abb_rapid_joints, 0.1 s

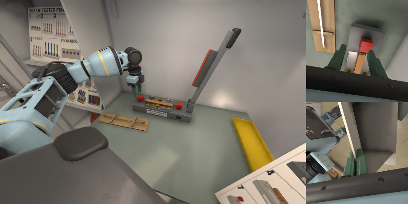R joints 154 65 -111 107 -40 107 -8, 353 -311 281, -41 28 -87, 72 -49 -50, 3. L joints 118 62 -86 86 92 -96 -48, 531 432 139, 1 -2 -100, 95 31 0, 48. Torso joints 425. Base. Head 37 39. Camera 173 51 485, 62 46 -63, 60 -80 0
T_ROB_R: MoveAbsJ [154.1,65.3,-110.6,106.9,-40.1,106.8,-8.1], vmax, fine, tool0;
T_ROB_R: g_MoveTo 2.7;
T_ROB_L: MoveAbsJ [117.8,62.5,-86.3,86.5,91.7,-95.8,-47.7], vmax, fine, tool0;
T_ROB_L: g_MoveTo 47.8;
Set_torso [425.5];
Set_base [0.0,0.0,0.0];
Set_head [36.7,39.0];

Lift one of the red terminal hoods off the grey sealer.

T_ROB_R: MoveAbsJ [154.2,65.3,-110.5,106.8,-39.8,106.9,-8.1], vmax, fine, tool0;
T_ROB_R: g_MoveTo 0.3;
T_ROB_L: MoveAbsJ [117.4,59.5,-86.1,79.8,90.5,-95.4,-49.4], vmax, fine, tool0;
Set_base [-0.1,0.0,0.0];
Set_head [36.6,39.0];
